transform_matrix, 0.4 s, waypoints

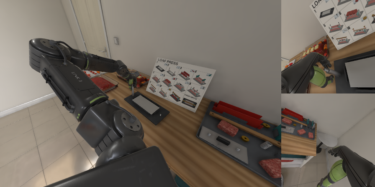R 279 -286 365, 0 0 -100, 100 0 0, 96, tips 15 -12 123, 21 106 124, 4 106 125, -13 107 122, -28 104 102. L 186 677 97, -2 1 -100, -70 -71 0, 25, tips 15 -26 124, 23 -67 125, 6 -67 125, -10 -41 66, -22 -39 59. Base. Head 71 37. Camera 47 83 499, 26 75 -60, 94 -33 0
right matrix: 0.000 1.000 0.000 0.279 1.000 0.000 -0.002 -0.286 -0.002 0.000 -1.000 0.365; gripper: 0.096; thumb: 0.015 -0.012 0.123; index: 0.021 0.106 0.124; middle: 0.004 0.106 0.125; ring: -0.013 0.107 0.122; little: -0.028 0.104 0.102
left matrix: 0.711 -0.703 -0.018 0.186 -0.702 -0.712 0.012 0.677 -0.021 0.004 -1.000 0.097; gripper: 0.025; thumb: 0.015 -0.026 0.124; index: 0.023 -0.067 0.125; middle: 0.006 -0.067 0.125; ring: -0.010 -0.041 0.066; little: -0.022 -0.039 0.059
base: 0.000 0.000 0.000
head: 1.237 0.649

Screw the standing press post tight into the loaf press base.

right matrix: 0.000 1.000 0.000 0.279 1.000 0.000 -0.003 -0.286 -0.003 0.000 -1.000 0.365
left matrix: 0.978 -0.209 -0.008 0.185 -0.209 -0.978 0.009 0.676 -0.009 -0.007 -1.000 0.098; ring: -0.010 -0.040 0.066; little: -0.021 -0.039 0.060
